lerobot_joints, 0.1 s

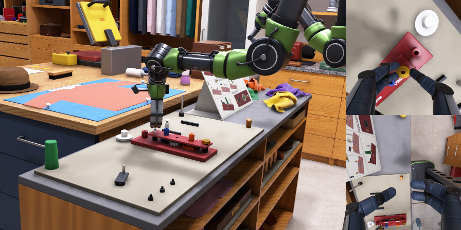R joints 25 -11 143 16 -98 160, 364 -323 324, -5 0 -100, -100 -4 5, 25, tips 0 -22 129, 12 21 131, -12 21 131. L joints 1 10 79 32 -68 118, 566 183 93, -1 4 -100, 60 -80 -4, 19, tips 0 20 145, 12 -16 147, -12 -16 146. Torso joints 823. Base. Camera -113 1282 480, 47 -84 -27, -87 -50 5
{"right_j1.pos": 25.1, "right_j2.pos": -11.0, "right_j3.pos": 143.0, "right_j4.pos": 16.2, "right_j5.pos": -97.7, "right_j6.pos": 160.1, "right_grip.pos": 20, "right_thumb_x.pos": 0.0, "right_thumb_y.pos": -21.6, "right_thumb_z.pos": 129.4, "right_index_x.pos": 11.5, "right_index_y.pos": 20.6, "right_index_z.pos": 130.8, "right_middle_x.pos": -11.5, "right_middle_y.pos": 20.7, "right_middle_z.pos": 130.9, "left_j1.pos": 1.4, "left_j2.pos": 10.2, "left_j3.pos": 78.9, "left_j4.pos": 32.5, "left_j5.pos": -68.0, "left_j6.pos": 118.2, "left_grip.pos": 15, "left_thumb_x.pos": 0.0, "left_thumb_y.pos": 20.3, "left_thumb_z.pos": 144.9, "left_index_x.pos": 11.5, "left_index_y.pos": -16.1, "left_index_z.pos": 146.6, "left_middle_x.pos": -11.5, "left_middle_y.pos": -15.9, "left_middle_z.pos": 146.0, "t1.pos": 823.1, "forward.pos": 0.0, "left.pos": 0.0, "turn_left.pos": 0.0}

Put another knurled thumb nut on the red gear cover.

{"right_j1.pos": 25.1, "right_j2.pos": -11.0, "right_j3.pos": 143.0, "right_j4.pos": 16.2, "right_j5.pos": -97.7, "right_j6.pos": 160.1, "right_grip.pos": 20, "right_thumb_x.pos": 0.0, "right_thumb_y.pos": -21.1, "right_thumb_z.pos": 129.5, "right_index_x.pos": 11.5, "right_index_y.pos": 20.7, "right_index_z.pos": 130.8, "right_middle_x.pos": -11.5, "right_middle_y.pos": 20.1, "right_middle_z.pos": 130.8, "left_j1.pos": 1.0, "left_j2.pos": 9.9, "left_j3.pos": 78.8, "left_j4.pos": 32.0, "left_j5.pos": -67.1, "left_j6.pos": 118.1, "left_grip.pos": 4, "left_thumb_x.pos": 0.0, "left_thumb_y.pos": 11.7, "left_thumb_z.pos": 142.3, "left_index_x.pos": 11.5, "left_index_y.pos": -9.7, "left_index_z.pos": 144.4, "left_middle_x.pos": -11.5, "left_middle_y.pos": -10.6, "left_middle_z.pos": 144.1, "t1.pos": 823.1, "forward.pos": -0.1, "left.pos": 0.1, "turn_left.pos": 0.0}
